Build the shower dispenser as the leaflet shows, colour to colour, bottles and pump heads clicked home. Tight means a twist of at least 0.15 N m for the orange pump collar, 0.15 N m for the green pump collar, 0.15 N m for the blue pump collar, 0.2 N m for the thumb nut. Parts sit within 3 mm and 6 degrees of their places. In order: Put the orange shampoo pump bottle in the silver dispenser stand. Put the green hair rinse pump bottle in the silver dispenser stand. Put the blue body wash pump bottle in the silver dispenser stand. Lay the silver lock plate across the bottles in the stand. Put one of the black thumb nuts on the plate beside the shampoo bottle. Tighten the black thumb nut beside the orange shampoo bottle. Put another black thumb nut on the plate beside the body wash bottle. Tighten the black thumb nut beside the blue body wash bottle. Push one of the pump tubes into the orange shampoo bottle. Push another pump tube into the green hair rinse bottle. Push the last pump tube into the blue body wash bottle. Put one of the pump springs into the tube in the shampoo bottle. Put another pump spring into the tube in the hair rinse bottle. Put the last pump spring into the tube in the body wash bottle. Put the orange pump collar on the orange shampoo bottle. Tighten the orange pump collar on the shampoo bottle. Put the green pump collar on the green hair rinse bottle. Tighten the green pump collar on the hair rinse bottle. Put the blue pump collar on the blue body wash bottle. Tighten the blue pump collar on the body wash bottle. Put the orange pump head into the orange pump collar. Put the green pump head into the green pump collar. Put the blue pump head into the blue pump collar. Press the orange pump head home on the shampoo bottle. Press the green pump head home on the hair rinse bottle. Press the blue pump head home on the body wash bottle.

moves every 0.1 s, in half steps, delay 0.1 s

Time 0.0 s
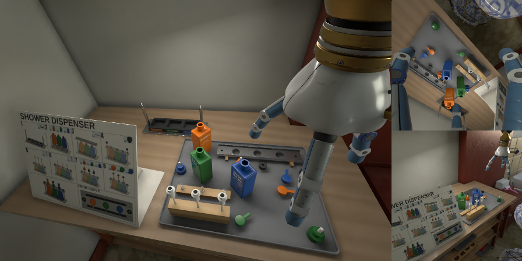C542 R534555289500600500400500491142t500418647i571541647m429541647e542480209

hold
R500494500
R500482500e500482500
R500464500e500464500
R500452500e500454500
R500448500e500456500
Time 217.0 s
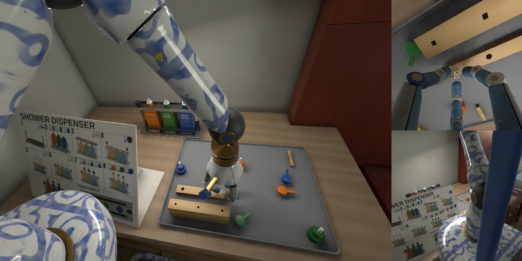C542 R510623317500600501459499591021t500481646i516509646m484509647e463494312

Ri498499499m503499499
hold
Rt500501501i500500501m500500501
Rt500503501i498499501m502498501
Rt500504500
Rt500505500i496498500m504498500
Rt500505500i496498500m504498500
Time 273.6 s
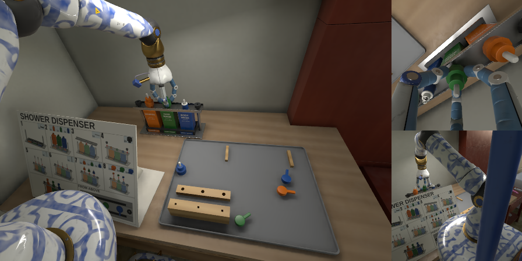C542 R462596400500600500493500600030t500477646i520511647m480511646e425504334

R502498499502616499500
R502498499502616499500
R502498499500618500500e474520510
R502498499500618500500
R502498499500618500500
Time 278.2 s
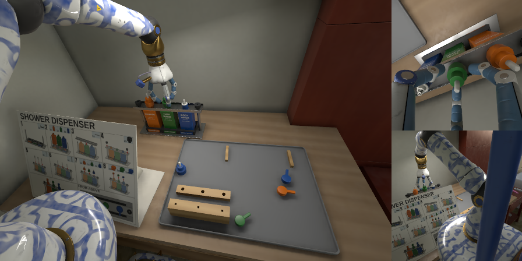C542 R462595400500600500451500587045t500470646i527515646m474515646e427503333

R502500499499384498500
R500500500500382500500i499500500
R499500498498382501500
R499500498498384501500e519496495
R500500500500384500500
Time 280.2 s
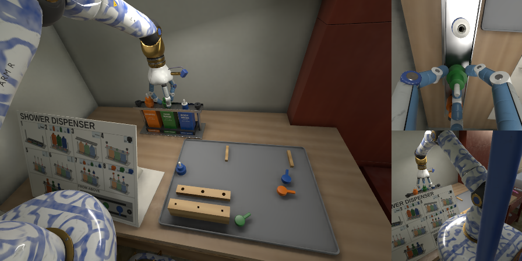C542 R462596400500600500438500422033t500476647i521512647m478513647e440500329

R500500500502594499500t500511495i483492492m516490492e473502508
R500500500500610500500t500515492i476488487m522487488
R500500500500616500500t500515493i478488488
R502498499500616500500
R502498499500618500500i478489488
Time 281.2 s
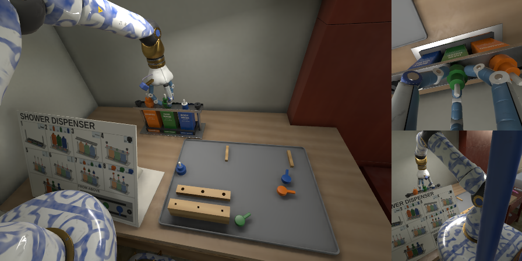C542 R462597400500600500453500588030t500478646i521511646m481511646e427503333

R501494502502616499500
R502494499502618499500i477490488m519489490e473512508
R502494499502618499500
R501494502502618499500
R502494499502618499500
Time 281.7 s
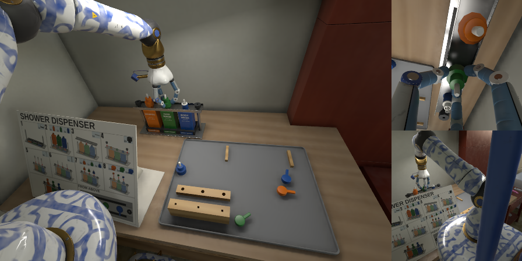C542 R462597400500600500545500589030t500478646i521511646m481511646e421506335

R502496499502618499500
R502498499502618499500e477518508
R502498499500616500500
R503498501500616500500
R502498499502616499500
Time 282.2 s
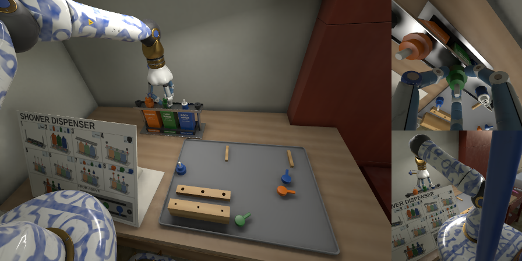C542 R462597400500600500600500493029t500478646i520511646m480511646e416511337

R502498499502604499500e481516505
R502498499502586499500i476493488m518487489
R502496499500552500500i475497488m516483489
Ri473499488m514481489
R501498497500504500500i474501489m513478489
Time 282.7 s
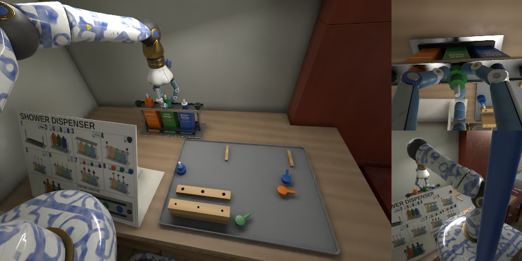C542 R462597400500600500571500430029t500478646i521505645m484517646e413514338

Ri474503489m513477489
hold
R499498498500500500500i474504489m513476489
R499496498500490500500t501515493i473505489m512475488
R499494498500482500500
R499494498499484498500
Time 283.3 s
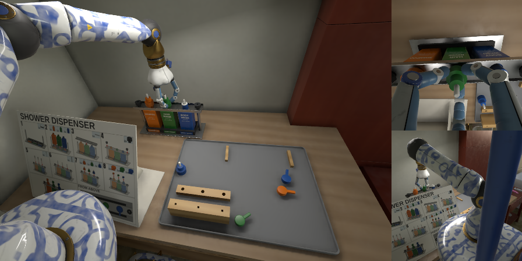C542 R462597400500600501573501432029t500478646i520506645m482516646e413514338

R499494496499490498500t501515493i475504489m513475488
hold
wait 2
Rt500508497i489498496m510489495
R499494496t500501500i500499500m501500500
Rt500499500i501500500m499500500
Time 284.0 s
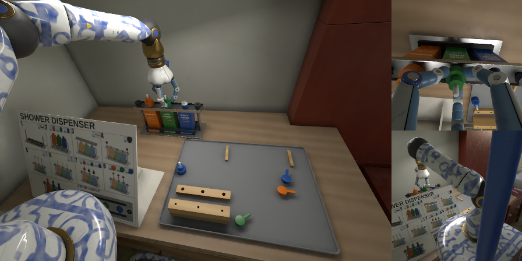C542 R462597400500600500579500439029t500478646i517510645m480515647e413513338

R499492496t500499500i500502500m498500500
R499476498t500498499i500502499m497500499
R499458498t500497500i500502499m497502500
R500448494501496502500t500491500i508506500m492504500
R503450484500490500500t500486501i514508501m488505501
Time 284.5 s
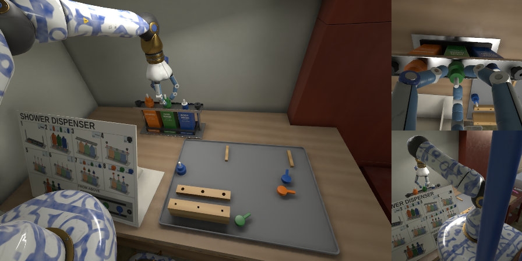C542 R462593400501600500578500438034t500475646i520511646m478515646e413511337

R511468460500472500500i513508501m490504500
R518492434498452501500t500493500m493502500e488456473
R525520407498430501500t500497500e493452469
R529542393497416499500
R530558386497410499500
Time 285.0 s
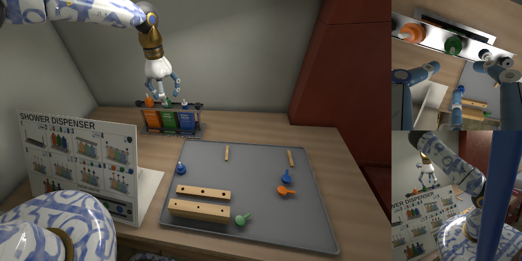C542 R465587387500600501595500467064t500460647i534520647m465520647e411500331

R530564386497410499500
R529568389498408501500
R528566391498410501500
R526562398497416499500
R522554411499426498500e554486484
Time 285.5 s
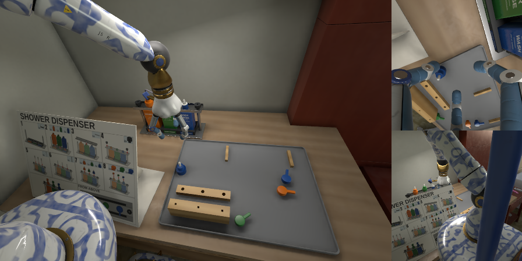C542 R472604358500600501588500547065t500460647i535520647m465520647e421489322

R518538434500444500500
R511524455498464501500
R505512479497482499500
hold
R500500500
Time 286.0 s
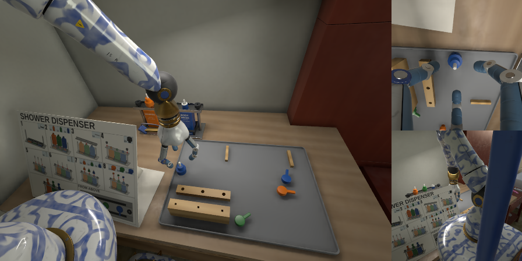C542 R476613342500600500560500580065t500460647i535520647m465520647e432486319

hold
R500502500t500503500i497499500m503499500
R497512497501500502500t500508500i493496500m508496500
R496526495t500502500i498499500m503499500
R499536496t500507498i490494497m510494497
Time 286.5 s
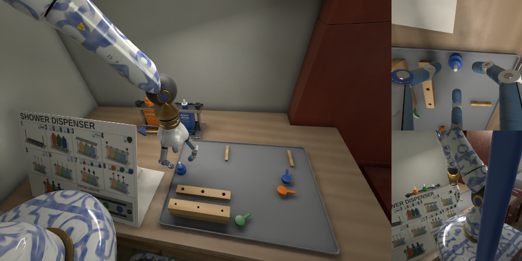C542 R476615342500600500559500581055t500465647i531518647m469518647e432487320

R497540499t500504500i497498500m503498500
R499540498i497498500m504498500
R500540500t500503501i499499501m501499501
R500536500t500505499i493496498m507496498
R500530500t500502500i499499500m501499500
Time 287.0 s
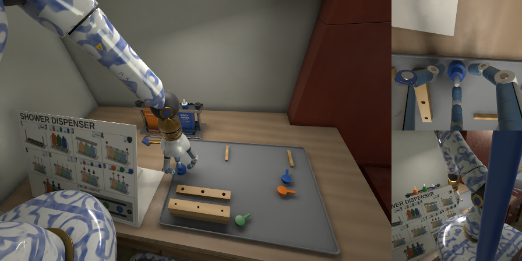C542 R476625342500600500559500580044t500470647i526515646m475515646e437492324

R500518500t500505499i495497499m505497499
R500506500t500499500i502501501m497501501
Rt500498501
hold
Rt500502501i499499501m502499501
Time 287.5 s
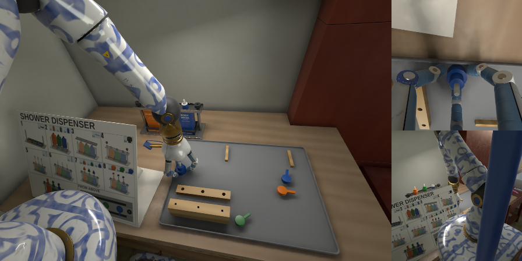C542 R476629342500600500559500580040t500471646i524514646m476514646e440495325

Rt500505500i497498501
Rt500506499m504498500
Rt500506500i496497500m505497500
Rt500503500i495497500m505497500
Rt500503499i495497498m505497498
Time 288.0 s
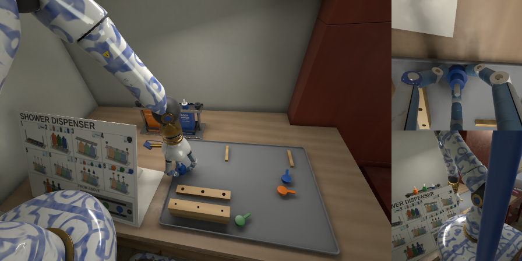C542 R476629342500600501559500580033t500476647i521512647m479512647e440495325

Rt500508496i489494494m511494494
Rt500513494i483490491m516491491
R500498500t500513494m516491492
R500486500
R500474500
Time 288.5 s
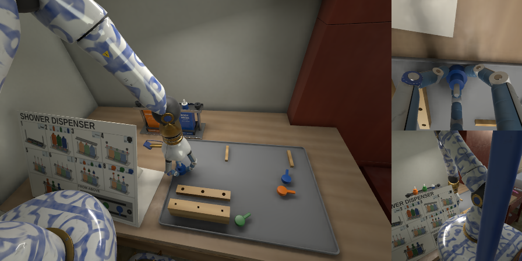C542 R476628342500600500559500580030t500477646i520512646m480511646e440495325

R500470500
R500474500
R500484500
hold
R500498500
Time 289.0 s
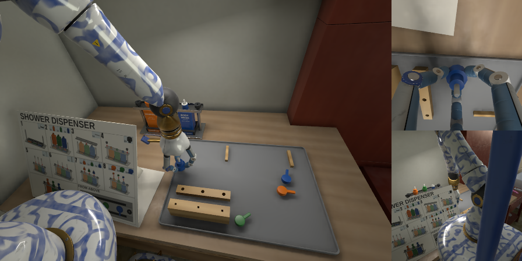C542 R476622341500600501559500580030t500477646i520512646m480511646e437491323

hold
R500496500
R501478502
R501450504500498500500
R501414508500496500500e459458464
R500388511500496500500e451448450
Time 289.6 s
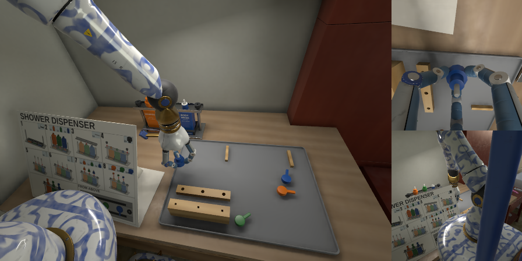C542 R476615342500600501559500581030t500477646i520512646m480511646e434488321

R499372513500494500500e454444440
R501372515498490501500e464450439
R503398525498472501500e481468456
R504432539498450501500e499488479
R506464555498424501500e513504506
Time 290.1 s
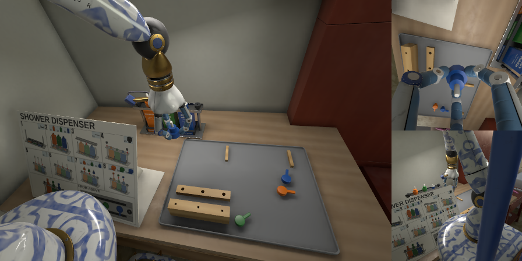C542 R476586347500600501545499589030t500477646i520512646m480511646e425475306

R505486566498406501500i485489492m516492492e521516522
R505500571500398500500e526522529
R506502573502396499500e528524528
R506502573502396499500e528524530
R505504571502396499500e531528531
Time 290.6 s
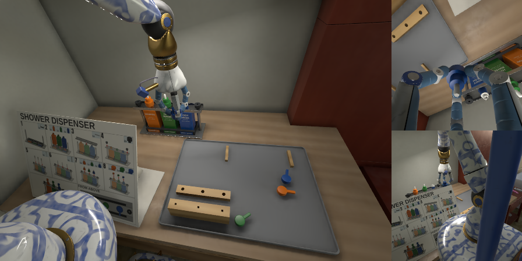C542 R478583364499600500461500592030t500477646i520511646m480512646e430479311

R505506571502396499500
R505506571502394499500
R506504573502394499500
R504506573502396499500
R504510573502404499500
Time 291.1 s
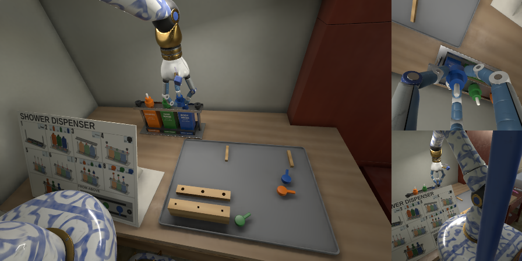C542 R479584383500600500402500521030t500477646i520511646m480512646e439488319

R504512569502416499500i484490492m514491493
R504514552502440499500
R503518531502466499500
R500526513502486499500
R500530504
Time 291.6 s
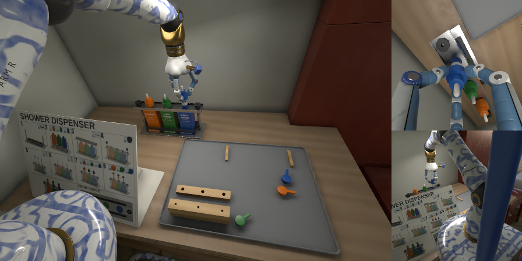C542 R480588396500600500406500466030t500477646i520511646m480511646e446500327

R500522500e496506506
Re495502504
hold
R500498500
R500500500
R500506500
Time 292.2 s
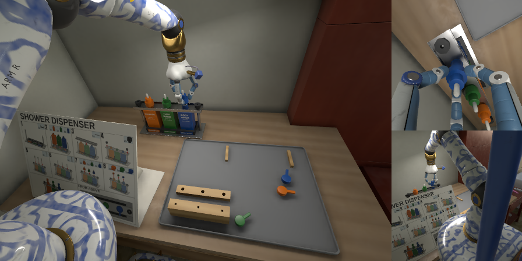C542 R480592397500600500406500466030t500477646i520511646m480511646e446501328

R501510497
R501514497
R500512500
R500508500
hold
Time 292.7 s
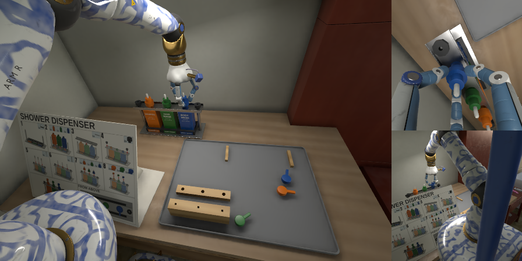C542 R480594396500600500406500466030t500477646i520511646m480511646e446502329

hold
hold
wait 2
R500500500500532500500
R500500500501566502500
R500500500501594502500
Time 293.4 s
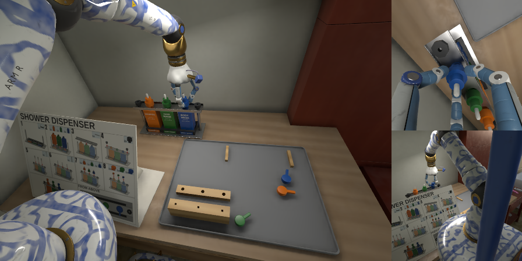C542 R480595396500600500405500468030t500477646i520511646m480511646e445503329

R500502500500608500500
R500500500500616500500e473508514
R500500500500616500500
R500500500500616500500
R500498500500616500500
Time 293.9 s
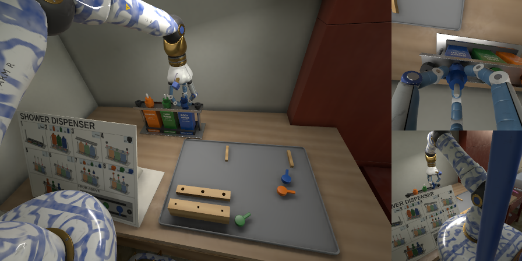C542 R480595396500600501417499555030t500477646i520511646m480511646e440504332

R500498500500616500500
R500498500500616500500
R500498500501618502500e479514512
R500498500501618502500
R500496500500616500500
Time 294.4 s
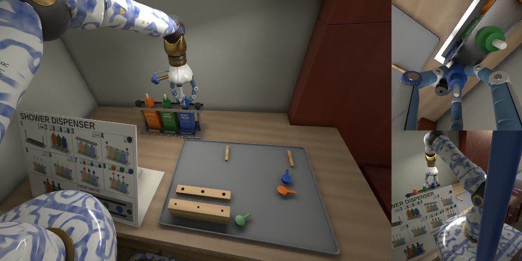C542 R480595396499600500517500598030t500477646i520511646m480511646e435507334

R500496500500616500500
R500498500500616500500
R500498500500616500500
R500496500500616500500e478516510
R500496500500616500500
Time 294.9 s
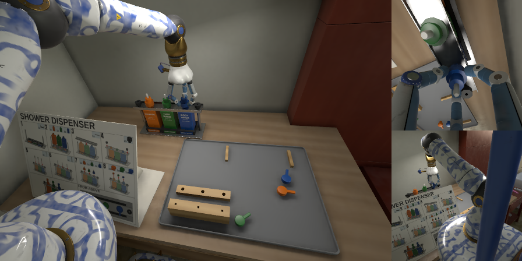C542 R480596396499600500594501533030t500477646i520511646m480511646e431510336

R499496498500618500500
R497498499500618500500
R497498499500616500500
R498498501500616500500t500514494i484491492m513490493e482518509
R498498501500616500500
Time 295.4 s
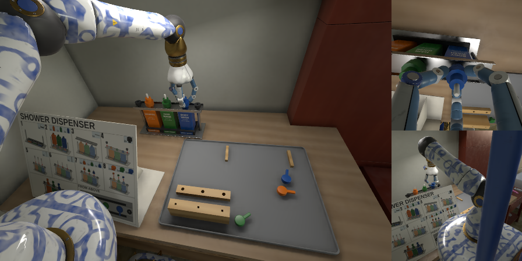C542 R480595396499600501575501434030t500477646i520511646m480511646e426514339

R498498501500616500500
R497498499500616500500
R497498499500614500500
R498498501500602500500e489518506
R498498501501584502500
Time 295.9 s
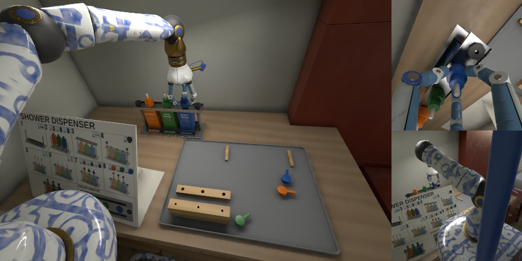C542 R480596396500600501490501400030t500477646i520511646m480511646e423518340

R498498501500550500500
R498498501500520500500
hold
hold
Rt500510496i488492494m511493495
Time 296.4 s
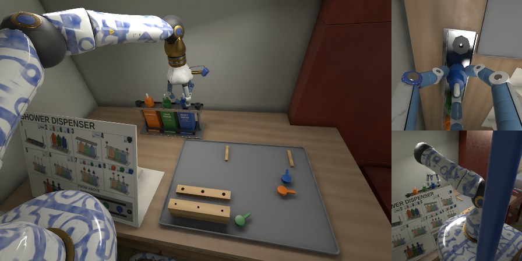C542 R480596396500600501443501418030t500477646i520511646m480511646e422520341

Rt500503499i496497499m504498499
Rt500499500i501500500m499500500
R497496499500492500500t500499500i501501500m499500500
R499492498500466500500t500498500m498501500
R502490499498434501500t500498500i501501500m497501500
R502492499498406501500t500495500i504502499m495503500e511488496
R500498500500390500500i504502499e507488495
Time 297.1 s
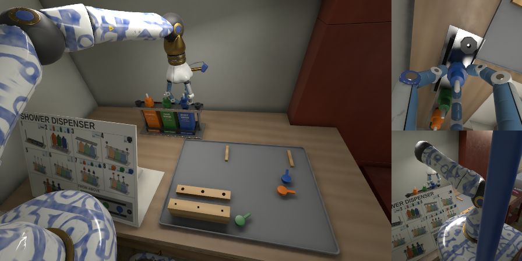C542 R480594396499600500472500404037t500474647i523513647m477512646e423518340

R499500498500386500500
R502498499500384500500i501501500
R502498499500384500500m499501500
R500500500502384499500e511484494
R499500498500382500500
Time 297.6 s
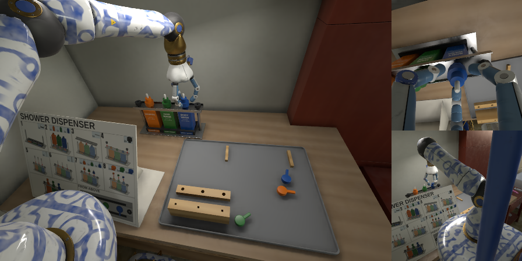C542 R480594396499600500569501428045t500470647i527515646m474515646e426514339

R502498499500382500500
R503498501500384500500
R502500499500384500500e512488493
R500500500500384500500
R500500500500384500500
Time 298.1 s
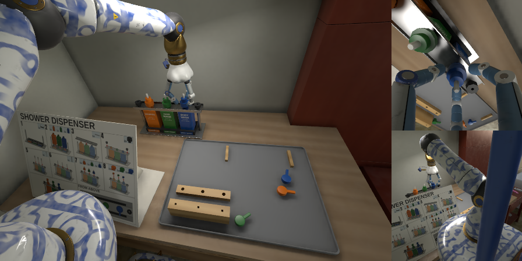C542 R480594396499600500597500525045t500470647i527515646m473515647e429510337

R500500500500384500500
R500498500500384500500
R500500500500382500500
R500498500500382500500e516490492
R499500498500384500500
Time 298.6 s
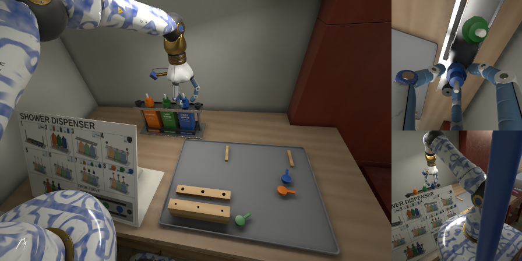C542 R480594396499600501525500597045t500470647i527515646m473515647e434506334

R500500500500384500500
R500500500500384500500
R500500500500384500500
R500500500500384500500e518494491
R500498500500382500500
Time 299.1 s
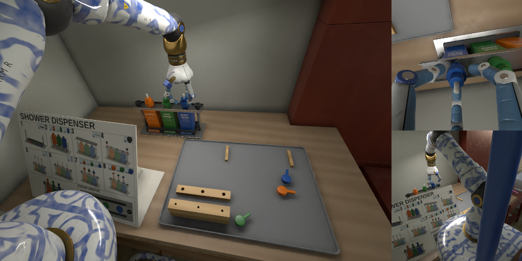C542 R480594396499600500436499577045t500470647i526515646m473515647e440504332

R500498500500382500500
R500500500500384500500
R499500498500384500500
R499500498500386500500e518496491
R499500498502398499500
